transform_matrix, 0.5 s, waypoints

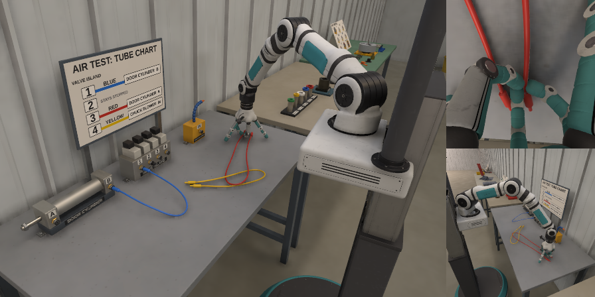R 563 -367 13, 0 0 -100, 64 -77 0, 2, tips 0 -5 132, 102 -33 138, 10 10 133, -7 2 133, -102 -33 139. Base. Camera -2 1024 771, 38 -78 -49, -89 -45 3
matrix: 0.770 0.638 -0.003 0.563 0.638 -0.770 0.002 -0.367 -0.001 -0.003 -1.000 0.013; gripper: 0.002; thumb: 0.000 -0.005 0.132; index: 0.102 -0.033 0.138; middle: 0.010 0.010 0.133; ring: -0.007 0.002 0.133; little: -0.102 -0.033 0.139
base: 0.000 0.000 0.000

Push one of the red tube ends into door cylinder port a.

matrix: 0.770 0.638 -0.004 0.562 0.638 -0.770 0.003 -0.366 -0.002 -0.005 -1.000 0.043; gripper: 0.000; thumb: 0.000 0.004 0.124; index: 0.093 -0.030 0.144; middle: 0.002 0.003 0.126; ring: 0.003 -0.004 0.126; little: -0.099 -0.032 0.141
